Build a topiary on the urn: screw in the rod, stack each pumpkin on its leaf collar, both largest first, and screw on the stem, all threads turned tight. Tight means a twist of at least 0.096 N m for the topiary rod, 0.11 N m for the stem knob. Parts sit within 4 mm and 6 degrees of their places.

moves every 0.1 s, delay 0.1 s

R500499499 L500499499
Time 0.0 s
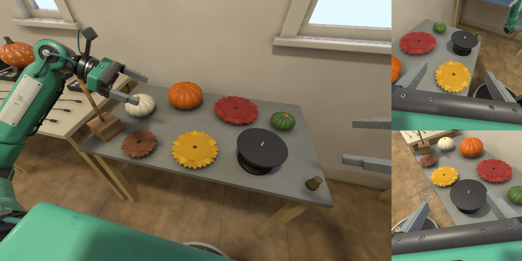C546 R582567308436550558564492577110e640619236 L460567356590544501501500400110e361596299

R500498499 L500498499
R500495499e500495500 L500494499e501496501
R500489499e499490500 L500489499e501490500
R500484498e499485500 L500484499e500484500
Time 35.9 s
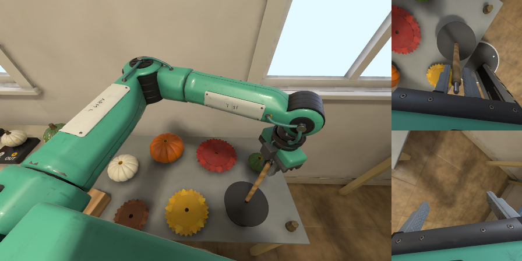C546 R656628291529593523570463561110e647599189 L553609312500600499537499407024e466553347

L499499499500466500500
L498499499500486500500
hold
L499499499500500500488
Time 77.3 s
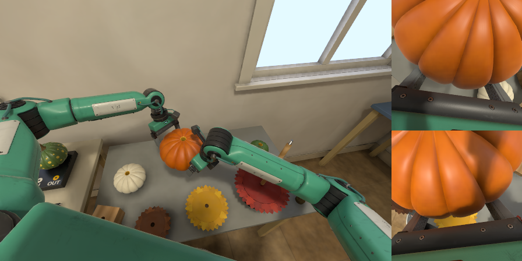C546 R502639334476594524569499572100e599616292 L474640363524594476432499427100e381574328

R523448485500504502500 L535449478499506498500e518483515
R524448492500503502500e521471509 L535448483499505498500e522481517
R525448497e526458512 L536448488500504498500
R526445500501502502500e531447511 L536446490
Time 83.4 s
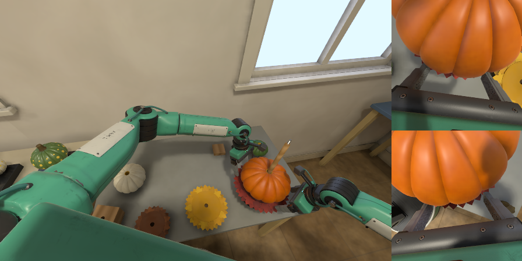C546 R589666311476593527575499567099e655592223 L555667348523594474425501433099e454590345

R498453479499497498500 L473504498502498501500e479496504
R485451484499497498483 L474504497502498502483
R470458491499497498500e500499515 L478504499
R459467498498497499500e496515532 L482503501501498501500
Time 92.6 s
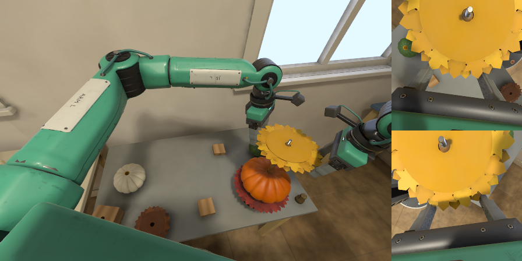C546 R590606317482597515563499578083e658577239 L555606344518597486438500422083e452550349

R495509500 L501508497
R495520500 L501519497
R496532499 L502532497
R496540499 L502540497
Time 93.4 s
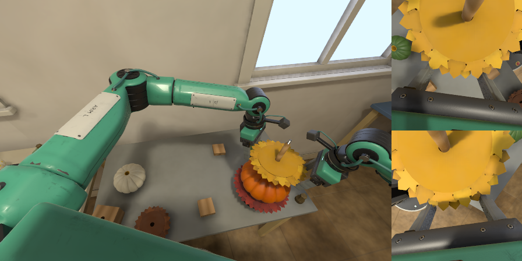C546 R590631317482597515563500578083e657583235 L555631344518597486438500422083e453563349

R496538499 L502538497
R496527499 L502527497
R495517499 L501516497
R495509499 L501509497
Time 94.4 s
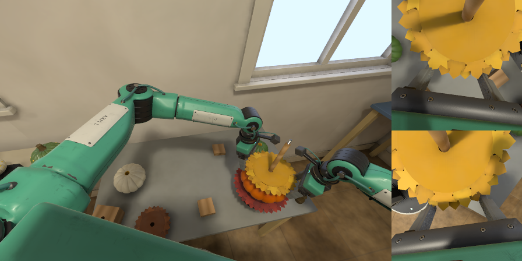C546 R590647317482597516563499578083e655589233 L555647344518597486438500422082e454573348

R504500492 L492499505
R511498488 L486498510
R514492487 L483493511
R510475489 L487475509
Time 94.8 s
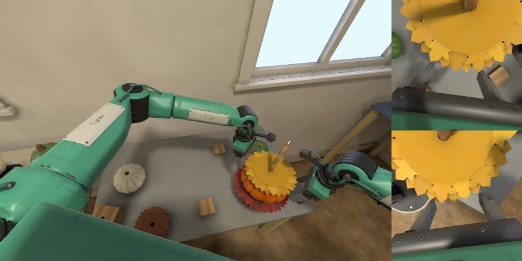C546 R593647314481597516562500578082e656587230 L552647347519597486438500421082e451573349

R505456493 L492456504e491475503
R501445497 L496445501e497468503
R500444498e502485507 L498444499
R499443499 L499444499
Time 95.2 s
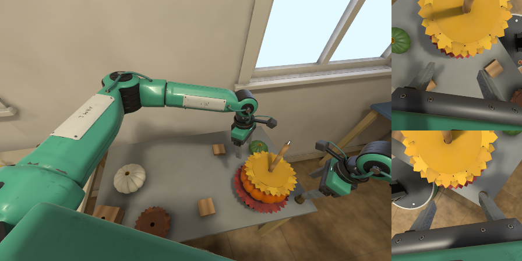C546 R596630312481597516562499578082e659580226 L549629349519597486438501421082e447564350

R499442500 L499443499
R497444499 L498444499
R498445499 L498445499
R498445499 L499445499
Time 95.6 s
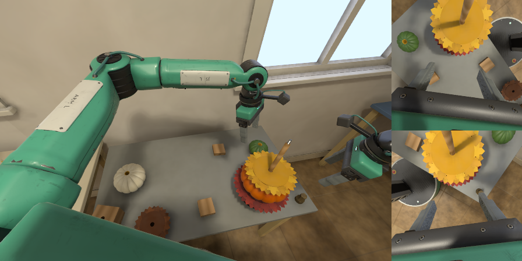C546 R595606312481597516562500578082e659574229 L549606349519597486438500421082e446552350

R499447499 L499448499
R499455499 L499455498
R499467499 L498467498
R498482499 L499482499
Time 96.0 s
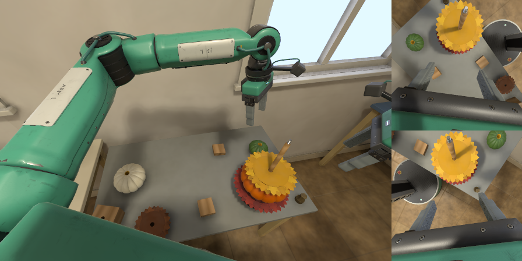C546 R596586312481597516562500578082e659570235 L549586349519597486438500421082e446542349

R498493499
hold
hold
hold
hold
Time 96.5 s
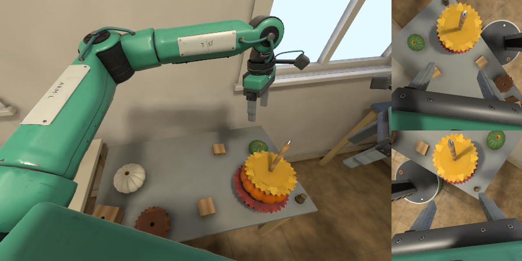C546 R596583311481597515562500578082e659569237 L550583349519597486438500421082e446539348

R498499499 L497500499
L496500499
hold
R498499500
hold
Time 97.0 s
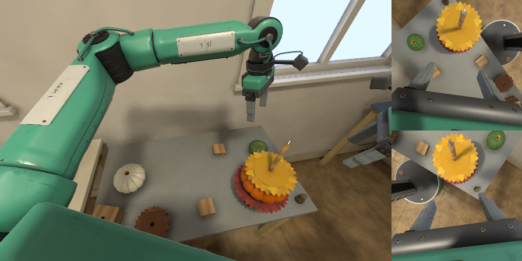C546 R595583311481597515562500578082e659569237 L549584349519597486438500421082e446540348

R498499499 L499499499
B496502504
B486508515
B472515530
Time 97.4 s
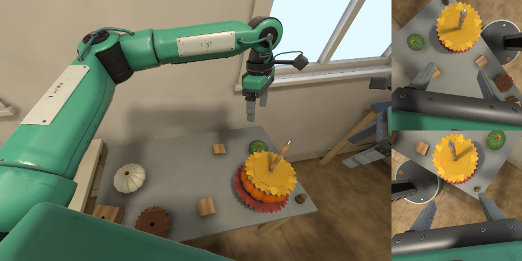C546 R595584311481597515562500578082e658569237 L549584349519597486438500421082e445540348

B460521543
B452525551
B452525551
B458522544
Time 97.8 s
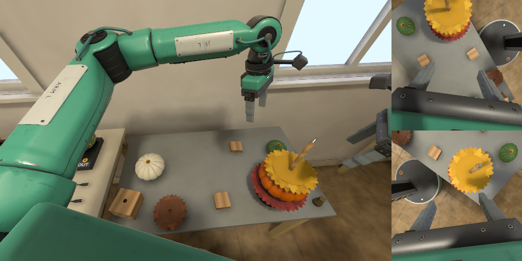C546 R594583311481597515562500578082e659569237 L548583348519597486438500421082e444539348

B469516533
B484509518
hold
hold
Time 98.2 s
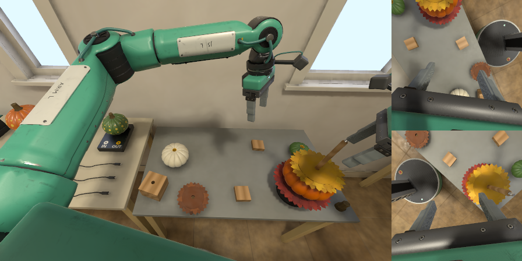C546 R596583312481597516562499578082e661570239 L550583350519597486438501421082e448540350

hold
hold
hold
hold
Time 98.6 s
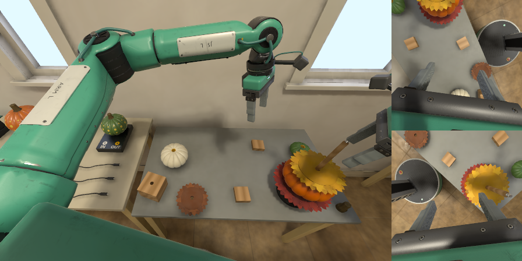C546 R595584311481597515562500578082e658569237 L549584349518597485438500421082e445540348

hold
hold
hold
hold
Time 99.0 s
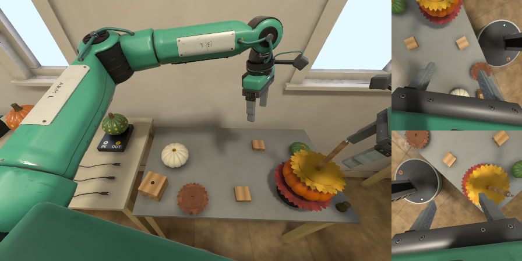C546 R595583312481597515562500578082e659569238 L549584349519597486438500421082e446540348

R489506503 L490506502
R479514508501501500500 L482514507500501499500
R468523514501502501500 L474523513499502499500
R463527517501502501500 L469527516498502499500
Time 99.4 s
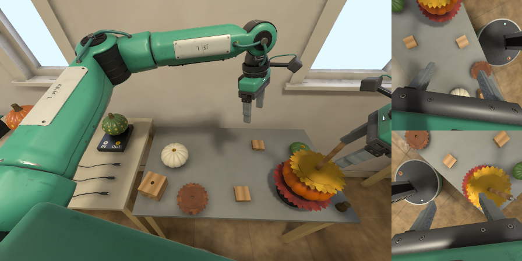C546 R591586314481597516563500578082e658571241 L546587350519597486438500422082e442542349

R459531518501502501500 L466531517498502499500
R458531518502503501500 L465531517499503499500
R457533518502503501500 L464533516499503499500
R457532519502503501504 L464533517499502499504
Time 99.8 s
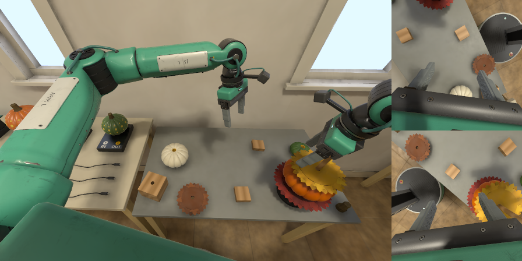C546 R576599321480596518565499576082e653579254 L533599357520596483435500424082e430550349

R456533519502503501500 L464533518499502499500
R457532519502502501500 L465532517499503499500
R457533519502502502500 L465533517499503499500e475517494
R457533519502503502500 L465533517498502499500
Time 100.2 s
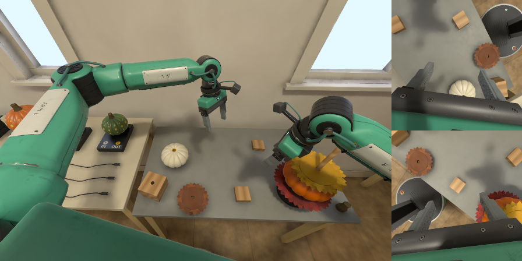C546 R558613329479596521568499573086e644589268 L519613365521596480432500426086e418559348

R458532519 L465532517498502498500
R458533519501502501500 L465533517499502498500
R458532520502503502500 L465533518499503499500
R458533519502503502500 L465533518499503499500
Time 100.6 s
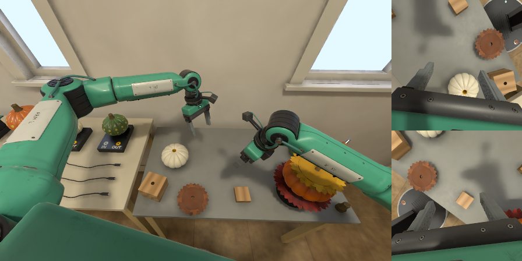C546 R540628337478595523570499571086e631600280 L504628372523595477430500429086e408567344

R458533519502503502500 L466532517499502499500
R458532519 L466532517499502499500
R458532519502503501500 L466532517499502499500
R459533519502503502500 L465533517499502499500
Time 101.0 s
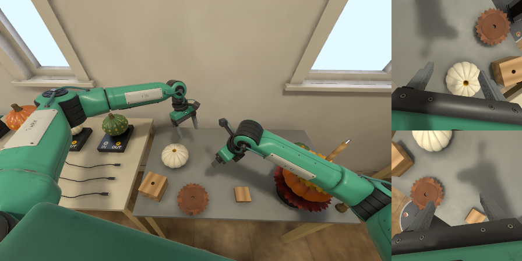C546 R523642345477594526573499568086e616609288 L490643380523594475427499431086e402574341

R459533519502503502500 L466532517499503499500
R459533519502502502500 L466532517499503499500
R460532519502502502500 L467532516499502499500
R461532519501503502500 L467532516499502499500
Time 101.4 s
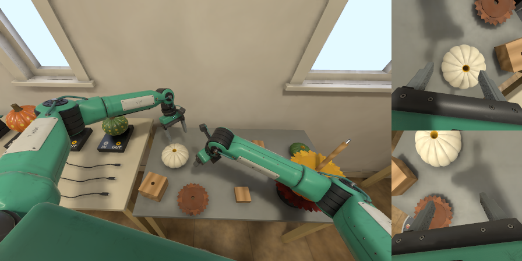C546 R505656353476593529575499566086e600616293 L476657387524593472425500434086e399581338

R461532519501503501500 L468531516499502499500
R464529517502502501500 L470528515500502499500
R470524514502502502500 L475523512500502499500
R478518511 L481518509
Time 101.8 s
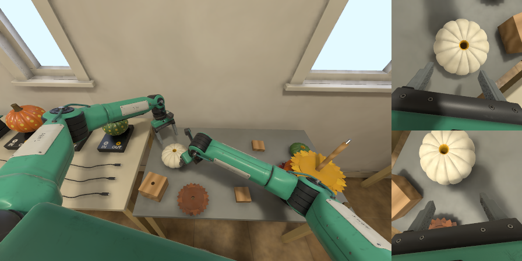C546 R488670361476592531577499563086e582621296 L462670394525592469423500436086e400587337

R489510506 L490509504500501500500
hold
R501499499 L501498499
hold
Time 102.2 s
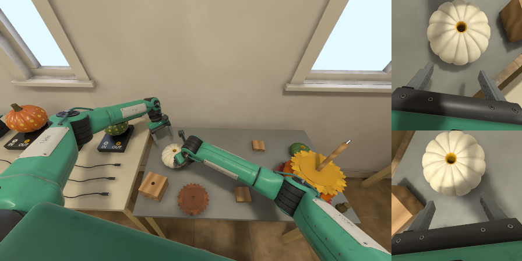C546 R482675364475591532578500562086e575622296 L457676397525591469422500438086e402590337

hold
hold
R501499499 L502498499
R502498499 L503498499
hold
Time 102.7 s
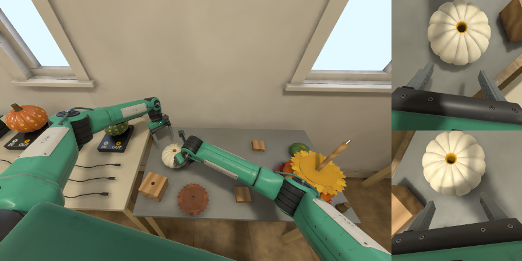C546 R482675364475591532578500562086e575622296 L457675397525592469422500438086e402590337

R502499499
hold
hold
R500507498 L501506499
R501516498 L501515499
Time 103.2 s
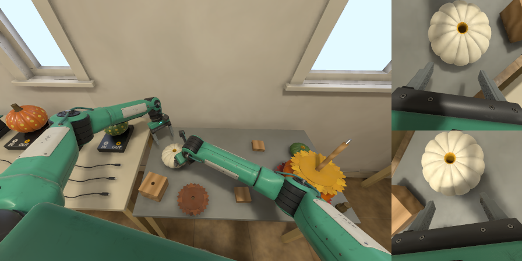C546 R482675364475591532578500562086e576622296 L457675397525592469422500438086e403590337

R501526499 L502526499
R500531500 L502532499499500500500e523517503
R498533502 L503534496
R497531504 L505530494
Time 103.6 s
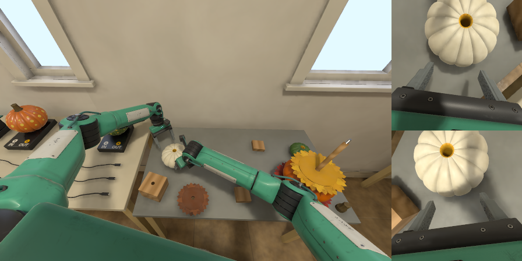C546 R482685364475591532578500562086e574625295 L458685397525591468422500438086e408594338

R495524507 L507524491
R493519507 L507519489
R493510507 L507510489
R494503506 L506503491
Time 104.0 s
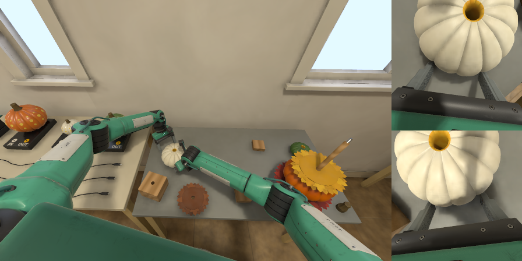C546 R480695367475591532578500562086e567626294 L460696395525591468422500438086e413600337

R496499505 L505499493
R497498504 L505498494
R497498503 L505498494
hold
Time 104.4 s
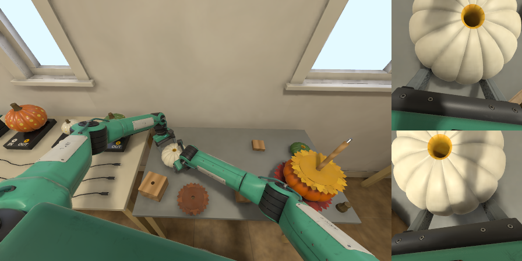C546 R478697369475592531578500562086e564626294 L461697393525592469422500437086e411600336

hold
R498493502 L505494494
R499486502 L506487494
R504468502 L510470494499500499500
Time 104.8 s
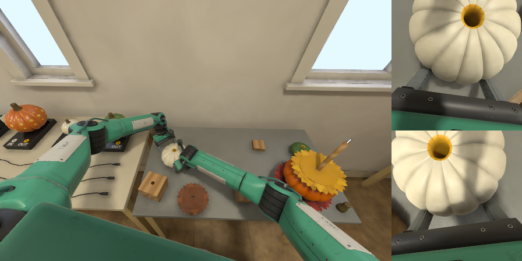C546 R478696368475592531578500562087e564626294 L461696392525592469422500437086e411600336

R511451502501498501500 L516453493499498499500
R523445501502496501500 L527448491499496499500
R534450500502494502500 L536453489499495499500
R540455500501493502500 L542457488499494499500
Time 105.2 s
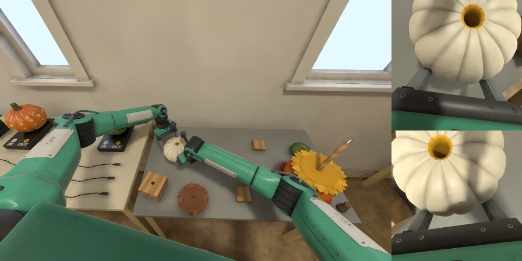C546 R486680368475592530576499566087e574622297 L468680391526592470425500434086e405592337

R541456501501493502500 L543458489499493498500
R541456500501493501500 L543457488499493498500
R541455499501493501500 L544456488500494498500e510483509
R541456499501493501500 L544457488500494499500e512482509
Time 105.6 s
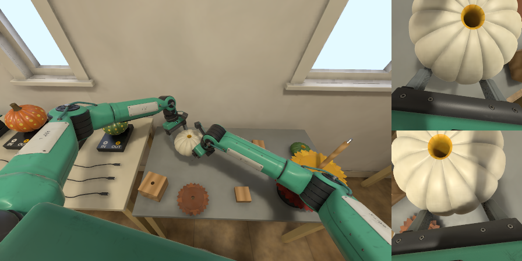C546 R503664368471592527568500573087e593615296 L482664388529592473433500426086e403585339

R541455499501492501500 L545456488499494498500e516485510
R540456499501492502500 L544457488499493498500e516486509
R540456499501492502500 L544456488499493498500
R540456498501492501500 L544456488500494498500
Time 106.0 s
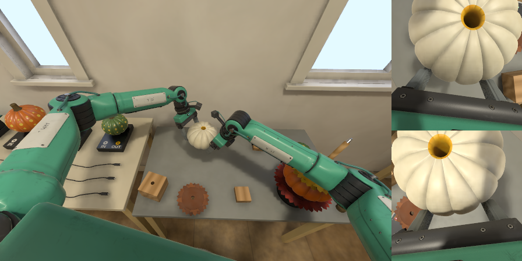C546 R521648367468592524560500580087e608606294 L498648385532592477442500419087e407578342

R539455498500492501500 L544456488500494498500
R538455498500492501500 L543455488500494499500
R539454498501492502500 L544454488500494498500
R538455497501492502500 L544454488500494498500
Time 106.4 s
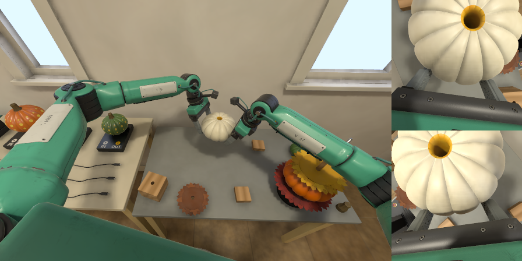C546 R539632367466592520551500586087e621597290 L514632382534592480450499413087e414571345

R537455497500492501500 L543454488500494498500
R537453498501492501500 L543452489500493498500
R536454497501492501500 L542453489500493498500e530476506
R536454497501492501500 L542453489500493498500
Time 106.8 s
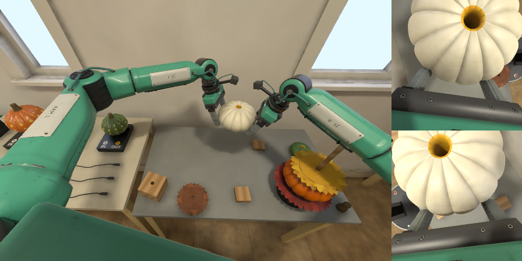C546 R556615367464592517542500591087e630588286 L530615379536592484460499409087e423563348

R536454497500492501500 L542453489500493498500
R536454497500492501500 L542453489500493498500
R537455497500492501500 L543454489500493498500
R539459497501491501500 L546458489501492498500
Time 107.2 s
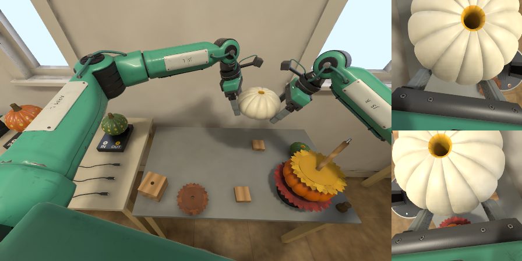C546 R573597367462592513533500595087e636579282 L545598376537592487469499405087e436553349

R542464497501490501500 L548463488501491498500
R545471496500490501500 L551470488500491498500
R545478496500490501500 L552477488500491498500
R539486496501490501500 L546485489500492498500
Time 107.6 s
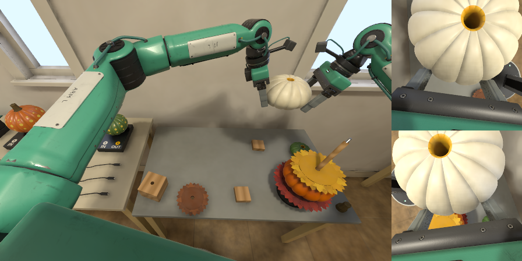C546 R593585367461592508521500598087e640571279 L564586372538592492480499402087e452544348

R529491497501492501500 L536490491501493498500
R512494497 L520494494
R499494498500497500500 L507494497500498498500
hold
